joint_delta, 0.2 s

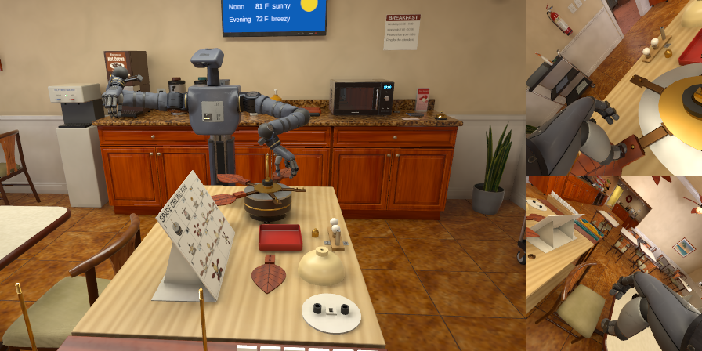R joints 117 77 -87 111 80 -76 35, 519 -371 1178, 18 1 -98, 98 0 18, 44, tips 15 17 124, 24 76 126, 6 77 126, -10 41 66, -22 39 60. L joints 72 58 -79 96 46 -98 108, 559 411 901, 0 -2 -100, -31 -95 1, 44, tips 15 -18 124, 24 -76 125, 6 -76 125, -10 -40 66, -22 -39 60. Torso joints 673. Base. Camera 2168 406 1437, -95 -6 -32, -6 100 -1

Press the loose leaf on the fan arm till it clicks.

R501500500499501499500500t501500500i500499500m500499500r500500499l500500500 L503499498504494489499501t501502501i500500500m500500500l500500500 B500500500
